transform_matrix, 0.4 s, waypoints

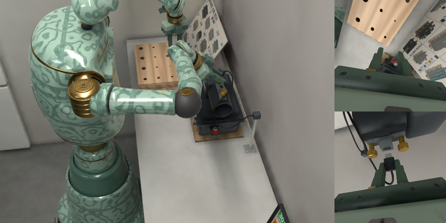R 531 -5 304, 77 3 -64, -5 100 -1, 22. L 384 336 222, 0 0 -100, 92 39 0, 34. Base. Camera 245 -1229 1397, 5 70 -72, 100 -7 -1
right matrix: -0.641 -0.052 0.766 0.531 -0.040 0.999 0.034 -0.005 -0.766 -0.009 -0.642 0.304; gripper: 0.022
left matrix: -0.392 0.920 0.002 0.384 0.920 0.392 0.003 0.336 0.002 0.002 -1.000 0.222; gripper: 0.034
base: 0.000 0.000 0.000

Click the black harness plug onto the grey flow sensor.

right matrix: -0.634 -0.053 0.771 0.530 -0.041 0.999 0.035 -0.006 -0.772 -0.009 -0.636 0.284; gripper: 0.000
left matrix: -0.392 0.920 0.001 0.384 0.920 0.392 0.003 0.336 0.002 0.002 -1.000 0.222
